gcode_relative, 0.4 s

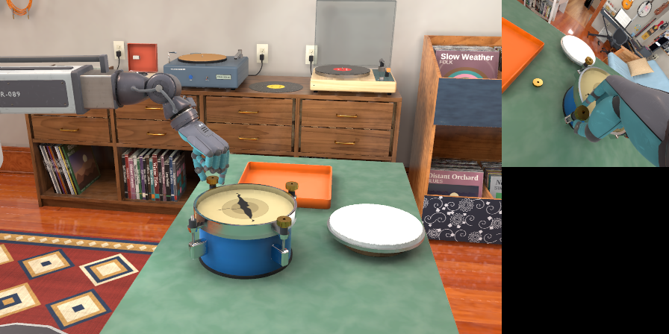R 649 -224 141, -1 3 -100, 79 -62 -2, 13, tips 16 23 122, 16 69 123, 7 33 75, -8 29 68, -18 31 60. Base. Camera 443 -1351 592, 24 91 -35, 97 -25 0

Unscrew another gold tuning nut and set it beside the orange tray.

G91 G1 X-1.4 Y-1.4 Z-0.7 A-0.6 B0.2 C-45.7 S13.2
M100 (thumb) -1.0 0.6 0.6
M100 (index) 0.0 1.0 0.1
M100 (middle) -0.5 0.7 6.0
M100 (ring) -0.9 2.1 5.6
M100 (little) -0.2 1.0 3.4
